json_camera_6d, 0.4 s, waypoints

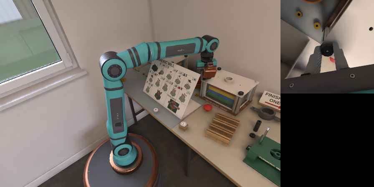R 417 -104 997, 15 78 60, 98 -5 -19, 25. Base. Camera 754, -15 -78 -60
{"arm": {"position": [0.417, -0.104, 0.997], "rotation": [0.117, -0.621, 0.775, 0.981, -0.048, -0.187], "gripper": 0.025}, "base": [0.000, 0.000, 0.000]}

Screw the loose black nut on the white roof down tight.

{"arm": {"position": [0.418, -0.104, 0.996], "rotation": [-0.063, -0.601, 0.797, 0.986, -0.158, -0.042], "gripper": 0.035}, "base": [0.000, 0.000, 0.000]}
